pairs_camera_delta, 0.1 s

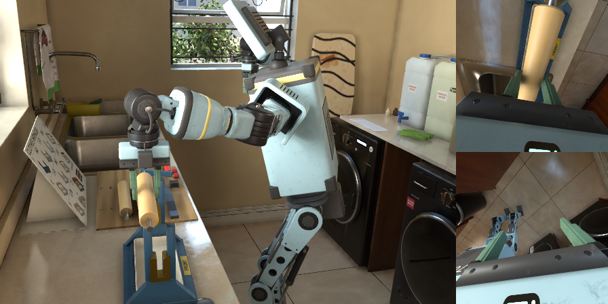R 96 -301 2106, -2 95 31, 25 -30 92, 110. L -191 96 1035, -2 95 31, 98 -5 21, 40. Base. Camera 666, 3 -95 -31

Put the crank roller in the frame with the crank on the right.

R: position x=+0 y=+0 z=+0 rotation rx=+0.0 ry=+0.0 rz=-0.1 | L: position x=+2 y=-5 z=+8 rotation rx=+0.0 ry=+0.0 rz=-0.1 grip=-10 | base forward=+0 left=+0 turn_left=+0.0
